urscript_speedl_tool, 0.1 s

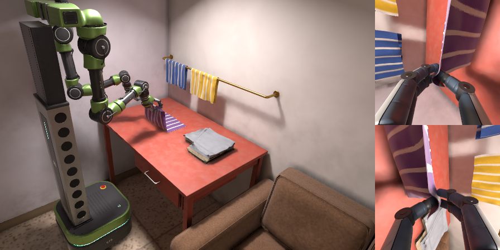R -170 769 1681, 63 59 51, 45 -81 37, 0, tips 0 -5 141, 12 7 145, -12 7 144. L -316 768 1859, 63 59 51, -45 81 -37, 0, tips 0 3 145, 12 -5 147, -12 -5 147. Base. Camera 1747, 2 47 88, 100 -4 0

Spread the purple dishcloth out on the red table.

speedl(in_tool([-0.008, -0.137, -0.017, 0.26, 0.01, 0.02]), a=5) # right
rq_move(255) # right
set_thumb([0.000, 0.000, 0.000]) # right
set_index([0.000, 0.000, 0.000]) # right
set_middle([0.000, 0.000, 0.000]) # right
speedl(in_tool([0.001, 0.141, -0.023, -0.27, 0.00, 0.00]), a=5) # left
rq_move(255) # left
set_thumb([0.000, 0.000, 0.000]) # left
set_index([0.000, 0.000, 0.000]) # left
set_middle([0.000, 0.000, 0.000]) # left
set_base([0.000, 0.000, 0.00])
